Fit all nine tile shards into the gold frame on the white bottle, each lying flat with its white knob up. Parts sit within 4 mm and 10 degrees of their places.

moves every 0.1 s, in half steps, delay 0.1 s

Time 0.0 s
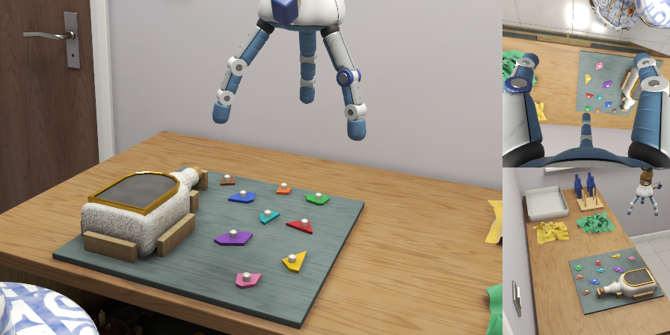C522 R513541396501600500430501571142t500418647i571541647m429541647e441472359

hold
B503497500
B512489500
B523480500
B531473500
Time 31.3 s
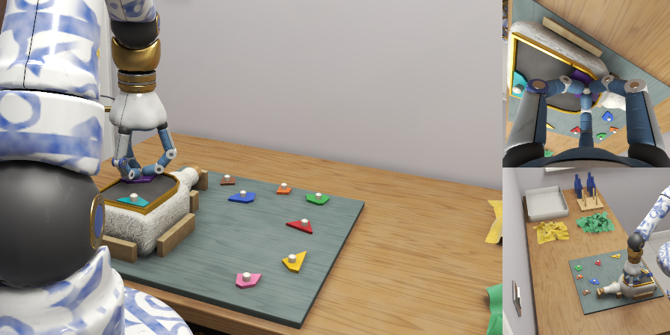C522 R457591467500600500540500592008t500488632i511506632m490506632e456484399

Rt500504498i494497497
hold
hold
R498500499498494501500
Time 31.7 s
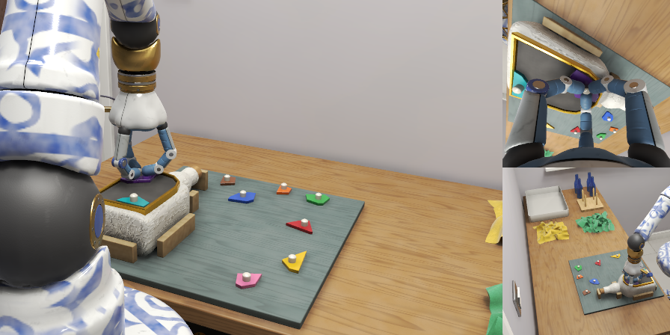C522 R457591467500600500540500592008t500488632i511506632m490505632e456484399

R498500499498488501500
R498500501500490500500
R498500499
hold
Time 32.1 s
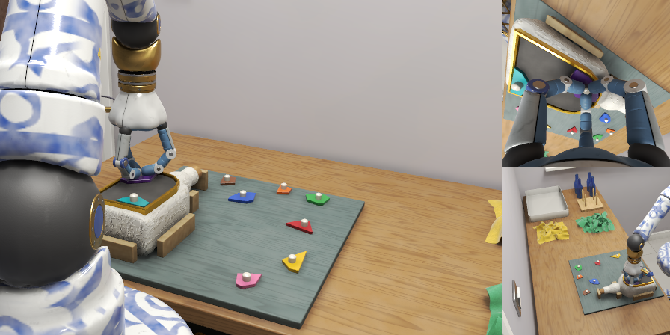C522 R457591467500600499534501594008t500488632i511507632m490505632e456484399

R500502500
hold
R500500500
Rt500503498i496497497m504498497
Rt500501499i498499499m501499499
R500498500t500499500i501500500m499500500
Rt500499500i501501500m499501500
Rt500498500i502501500m499501500
R500498500t500498500i502501500m498501500
R500496500t500497500i503502500m498501500
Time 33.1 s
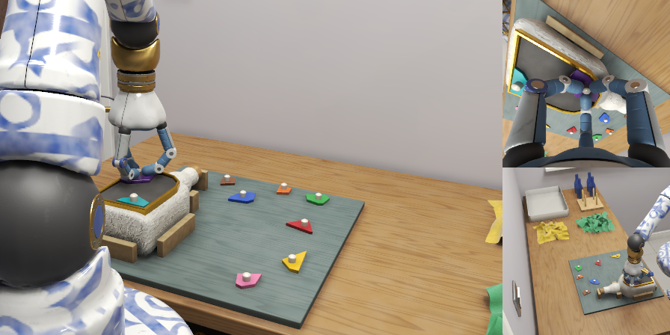C522 R457591467500600499534501594012t500486632i512508632m488506632e456484399

R500492500i502501500m498501500
R500488500t500498500m498501500
R500482500m498501500
R500476500
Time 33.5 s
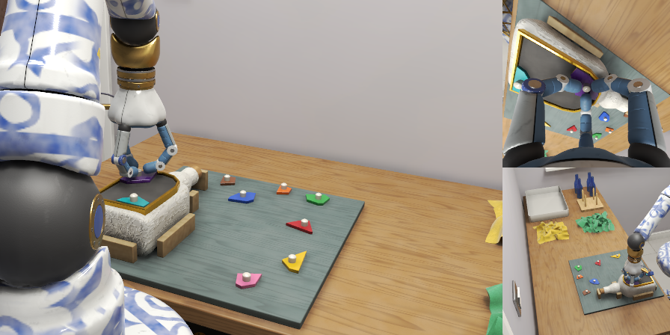C522 R457589467500600499534501594017t500483632i515509632m486508632e456483398

R500474500
R500478500
R500488500
R500496500
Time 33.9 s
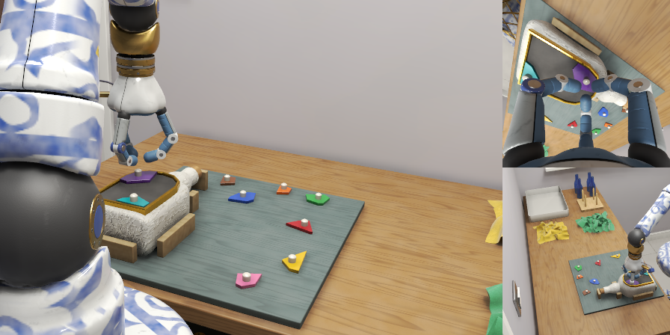C522 R457585467500600499534501594018t500483632i515509632m485508632e456482396

hold
hold
R500488500
R502478499
R512480487500494500500
